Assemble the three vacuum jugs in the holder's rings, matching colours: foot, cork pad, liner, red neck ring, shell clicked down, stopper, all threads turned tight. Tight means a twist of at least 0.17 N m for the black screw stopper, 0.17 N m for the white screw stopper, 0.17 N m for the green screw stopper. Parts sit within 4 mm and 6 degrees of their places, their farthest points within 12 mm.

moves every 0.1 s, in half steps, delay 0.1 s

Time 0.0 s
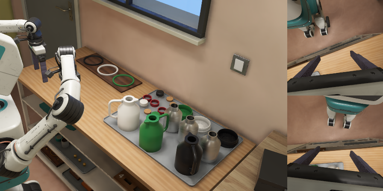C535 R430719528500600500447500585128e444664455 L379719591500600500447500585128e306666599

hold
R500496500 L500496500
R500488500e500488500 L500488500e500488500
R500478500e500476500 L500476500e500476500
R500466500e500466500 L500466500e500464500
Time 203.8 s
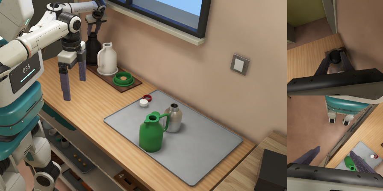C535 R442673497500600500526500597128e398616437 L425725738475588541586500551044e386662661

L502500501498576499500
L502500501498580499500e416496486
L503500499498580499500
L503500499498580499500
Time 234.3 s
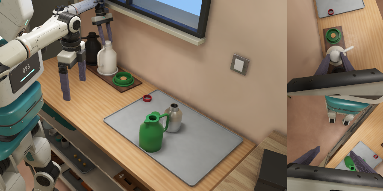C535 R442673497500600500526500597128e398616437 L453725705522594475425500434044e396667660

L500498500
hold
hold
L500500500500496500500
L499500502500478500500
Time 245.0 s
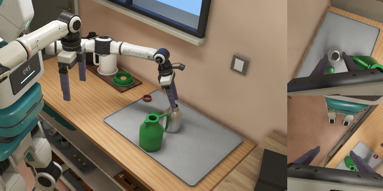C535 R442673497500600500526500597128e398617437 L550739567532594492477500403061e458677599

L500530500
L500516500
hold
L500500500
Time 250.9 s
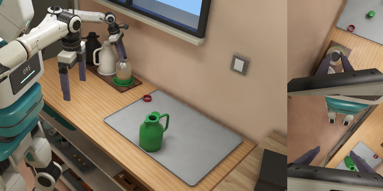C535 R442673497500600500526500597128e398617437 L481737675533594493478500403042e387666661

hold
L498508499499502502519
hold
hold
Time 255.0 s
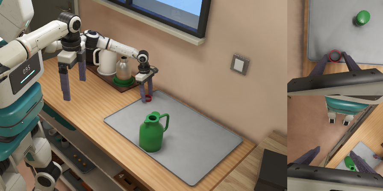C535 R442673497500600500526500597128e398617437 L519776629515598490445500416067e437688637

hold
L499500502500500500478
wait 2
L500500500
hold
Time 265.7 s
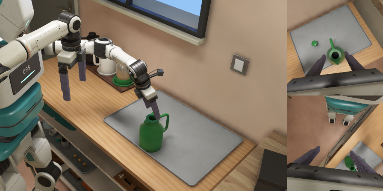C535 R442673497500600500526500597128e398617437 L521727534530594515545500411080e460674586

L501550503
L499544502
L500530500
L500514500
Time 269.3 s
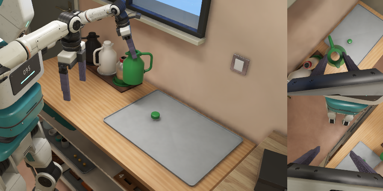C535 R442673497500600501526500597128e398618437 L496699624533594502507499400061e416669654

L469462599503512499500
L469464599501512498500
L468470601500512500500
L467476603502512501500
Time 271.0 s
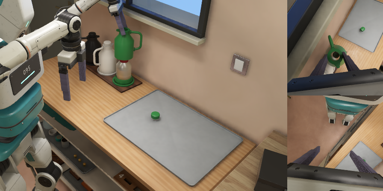C535 R442673497500600500526500597128e398617437 L481692675533594495486500401061e399669660

L500544500
L500562500
Re500498500 L498570499e467508504
L497572501
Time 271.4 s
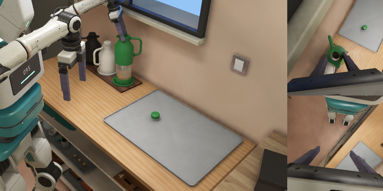C535 R442673497500600500526500597128e398617437 L481703675533594496486500401061e394670661

L500572500
L498572499
L498562499
L497552501
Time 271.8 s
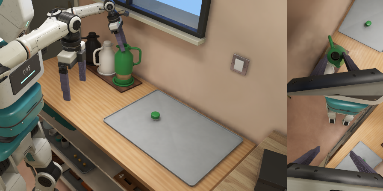C535 R442673497500600500526500597128e398617437 L481719675533594496486500401061e388671661

L500540500
L500528500
L500522500
L498522499
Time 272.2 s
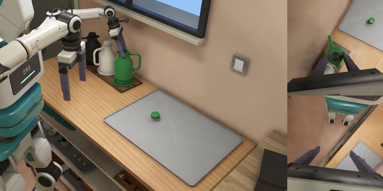C535 R442673497500600500526500597128e398617437 L481728675533594496486500401061e386670661

L500518500
L500514500
L500508500e499506502
Le499506502
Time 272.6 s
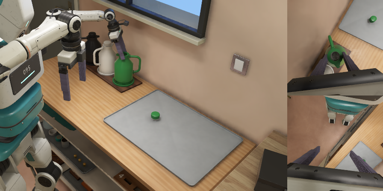C535 R442673497500600500526500597128e398617437 L481732675533594496486500401061e386670662

hold
hold
L500506500
L500514500
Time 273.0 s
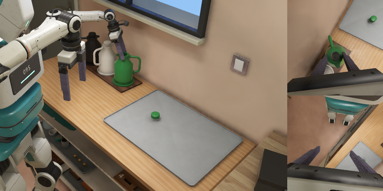C535 R442673497500600500526500597128e398617437 L481732675533594496486500401061e386671662

L501522498
L502532501
L502540501
L504546499
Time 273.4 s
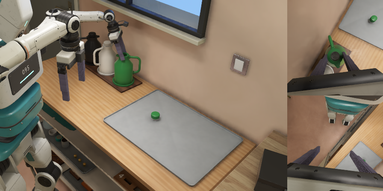C535 R441673496500600501526499597128e398617437 L481733675533594496486500401061e386671662

hold
L504506506
hold
L503508503500500500500
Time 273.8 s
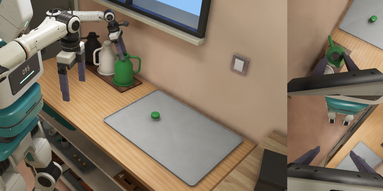C535 R442674497500600500526500597128e398617437 L482733675533594495486500401061e386671661

hold
L504508501
hold
L502506501
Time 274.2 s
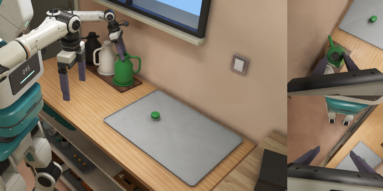C535 R442673497500600500526499597128e398617437 L482733675533594495486500401061e386671661

L499504502
L499502502
L502500501
L502498501
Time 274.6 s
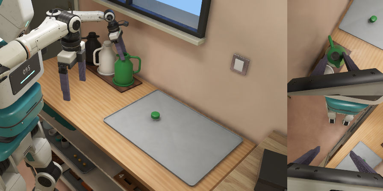C535 R442673497500600500526500597128e398617437 L481733675533594495486500401061e386671662

L500496500
hold
hold
L500500500
L500504500500500500519
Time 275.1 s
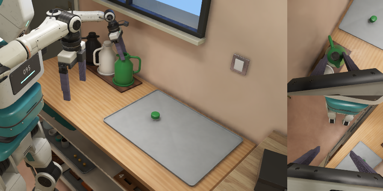C535 R442673497500600500526500597128e398617437 L481733675533594495486500401061e386671662

L500506500
hold
hold
L500498500
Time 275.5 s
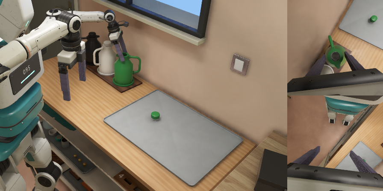C535 R442673497500600500526500597128e398617437 L482733675533594495486500401080e386671662

L500486500
L500474500
L501458498
L505448491
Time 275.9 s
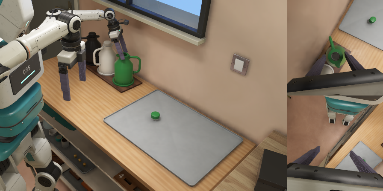C535 R442673497500600500526500597128e398617437 L482730675533594495486500401080e386670662

L517458470500498500500
L529478446500496500482
L539492427500496500500
L547500417500496500500
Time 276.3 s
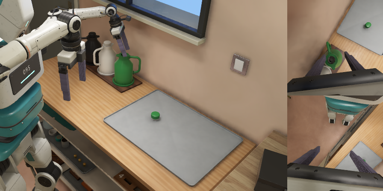C535 R442673497500600500526500597128e398617437 L485722669534594496488500401080e389670661

L551516412500496500500
L549530411500496500500
L549538411500496500500
L548540413500496500500
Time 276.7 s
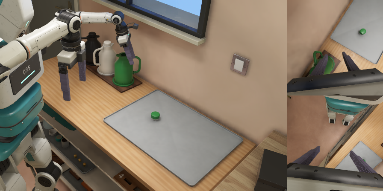C535 R442673497500600500526500597128e398617437 L496726647533594498491500400062e398670660

L548542413498494499500
L548544415
L548542415501496498500
L548542415501496498500e569508471
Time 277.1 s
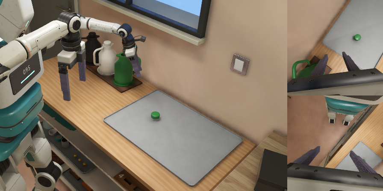C535 R442673497500600500526500597128e398617437 L506735628533594498495500400062e412672656

L548542413500496500500e569506464
L548540413500496500500
L548542415500496500500
L548542415499494497500
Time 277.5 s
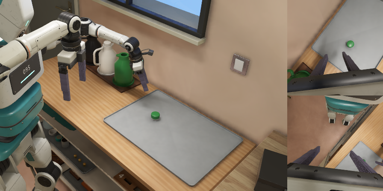C535 R442673497500600500526500597128e398617437 L516744609533594500498500400062e427674647

L548540415499494497500
L545542416
L539540427500498500500
L531538445500496500500
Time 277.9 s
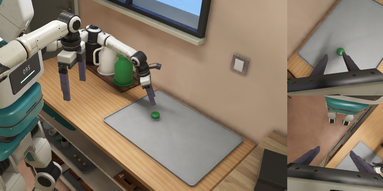C535 R442673497500600500526500597128e398617437 L526754591533594501502500400062e441679634

L519534468
L506528489
L500518500
hold
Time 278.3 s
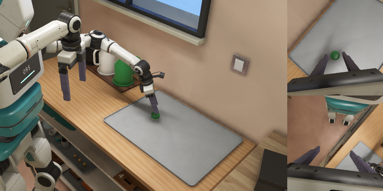C535 R442673497500600500526500597128e398617437 L529760585533594501503500400062e446682626

hold
hold
L500510500
L501524503
L501538503
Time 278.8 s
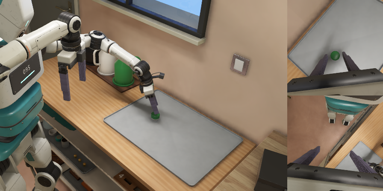C535 R442673497500600500526500597128e398617437 L529762585533594501503500400062e446683626

L500544500e503510492
L500538500
R500500500 L500524500
L500512500
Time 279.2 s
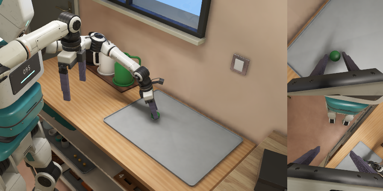C535 R442673497500600500526500597128e398617437 L529770585533594501503500400062e447686624

hold
hold
L500500500501500498477
hold
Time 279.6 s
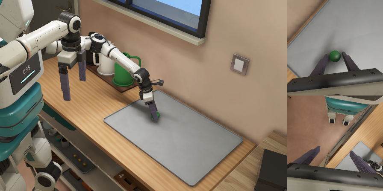C535 R442673497500600500526500597128e398617437 L529772585533594501503500400062e447686624

hold
hold
hold
hold
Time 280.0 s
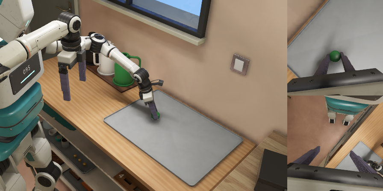C535 R442673497500600500526500597128e398617437 L529772585534594501503500400045e447686624

hold
L500500500500500500492
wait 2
L500486500500500500490
L499470502
L494452511500494500500
L488444523499486502500
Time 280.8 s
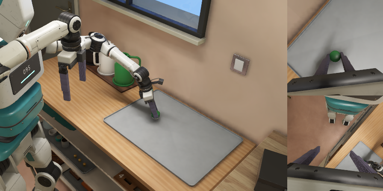C535 R442673497500600500526500597128e398617437 L529769585534594501503500400044e447685625

L475442549499472502500
L461446573500456500500
L452448585500448500500
L451446589499446502500
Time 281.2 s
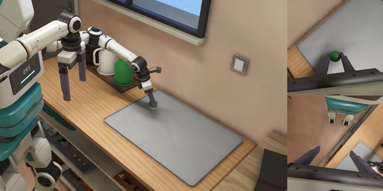C535 R442673497500600500526500597128e398617437 L524757595533594508524500403044e442680633

L451444589499446502500
L450446591500446500500
L448446590500444500500
L449444588499444502500
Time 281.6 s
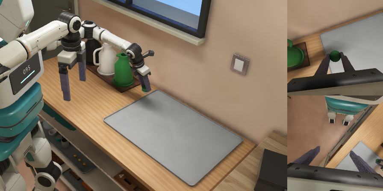C535 R442673497500600500526500597128e398617437 L514745615527594520560499420044e433675643

L449444588501446503500
L449446588501446503500
L447446588500446500500
L447444588500446500500
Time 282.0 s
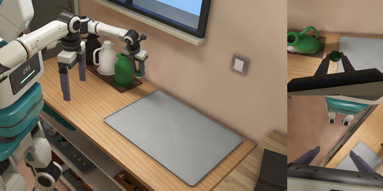C535 R442673497500600500526500597128e398617437 L503732634517594529587499451044e425672649

L447446588501446503500
L448448586501446503500
L448454586502444501500
L448460586502444501500
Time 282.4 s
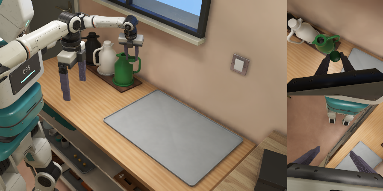C535 R442673497500600500526500597128e398617437 L493722651505595532599500485044e419670652

L454478573500454500500
L466496556500466500500
L481514532502480501500
L494524511502492501500
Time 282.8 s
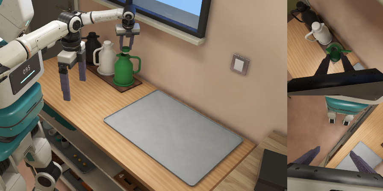C535 R442673497500600500526500597128e398617437 L482715670492595531597500525044e415670654

L499518502
hold
hold
hold
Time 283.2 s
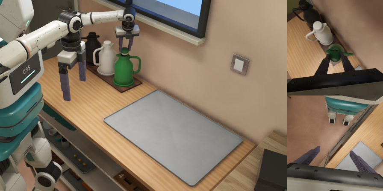C535 R442673497500600500526500597128e398617437 L482719671491594532596500529044e415670655

L497500508
L494500517
L493500521
L494502517
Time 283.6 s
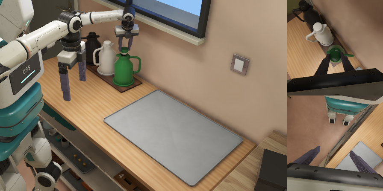C535 R442673497500600500526500597128e398617437 L481719674491594532596500529044e414670655

L497510509
L499516504
L500522500
L500524500
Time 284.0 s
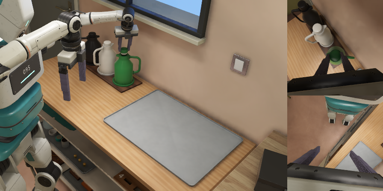C535 R442673497500600500526500597128e398617437 L480721675491594532596500529044e413670655

L500520500
L502514501500504500500
L500508500500520500500
L502506501501542498500
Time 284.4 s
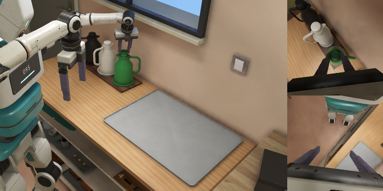C535 R442673497500600500526500597128e398617437 L480725676491594532597501526044e413671655

L502506501499566497500
L504506501499584497500
Re500500500 L504506499499592497500e427502517
L504506499499594497500
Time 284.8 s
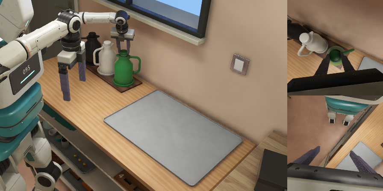C535 R442673497500600501526500597128e398617437 L481725676508594533597501475044e403670659

L503506499498594499500
L503506497498594499500
L503508497498592499500e452506505
L501508498498592499500e466508501
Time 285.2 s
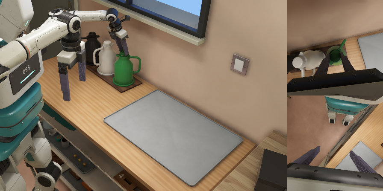C535 R442673497500600501526499597128e398617437 L481725675525594523565501424044e390670661

L501508498498594499500e480508497
L501508498497594501500e498506499
L501508498497594501500e517506499
L499508497497594501500
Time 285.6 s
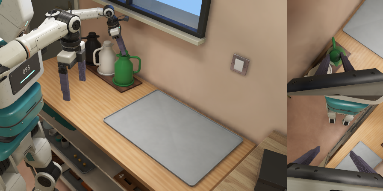C535 R442673497500600500526499597128e398617437 L481725675534594498493501400044e386672662

L499508497499592502500
L499508497499590502500
L499508497499576502500
L499508497499556502500
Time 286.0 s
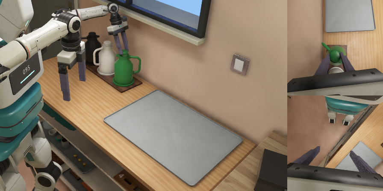C535 R442673497500600501526499597128e398617437 L481725675526594478433501426044e394672661

L498508499499532502500
L500506500
hold
hold
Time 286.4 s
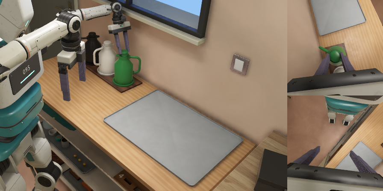C535 R442673497500600500526500597128e398617437 L481725674521594473420501440044e400671659

L500504500499500502514
L500502500499498502500
L500502500499480502500
L500502500499458502500
L500500500499434502500
L501498503500418500500e445506507
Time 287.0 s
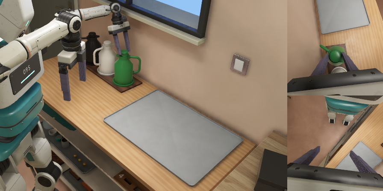C535 R442673497500600500526500597128e398617437 L481725675524594477430500429058e397671660

L501500503500410500500
L501500503498408499500
Re500498500 L499500502498410499500e477502501
L499500502500410500500
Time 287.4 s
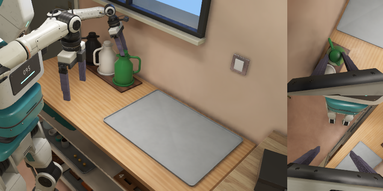C535 R442673497500600500526500597128e398618437 L481725675532594493479500402058e387671661

L499500502500408500500
L500500500498408499500
L499500502498408499500
L499500502500408500500
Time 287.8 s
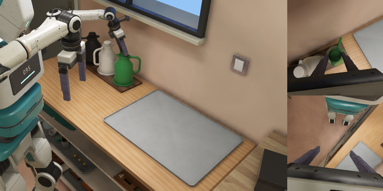C535 R442673497500600500526500597128e398617437 L481725675528594517552500415058e388671661

L497500501500408500500
L497500501500410500500
L497500501500410500500
L498500499500408500500
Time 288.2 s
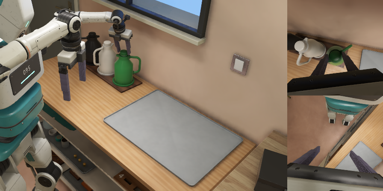C535 R442673497500600500526500597128e398617437 L481725676511594531594500467058e399670660

L498500499500408500500e568500479
L498500499500410500500
Re501500498 L498500499500410500500e561494474
L498500499502412501500
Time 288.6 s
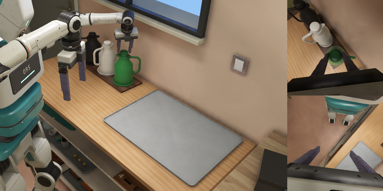C535 R442673497500600500526500597128e398617437 L480725676489595531594500534058e414671655

L501498498503426499500
L499502497500446500480
L498500499500472500500
hold
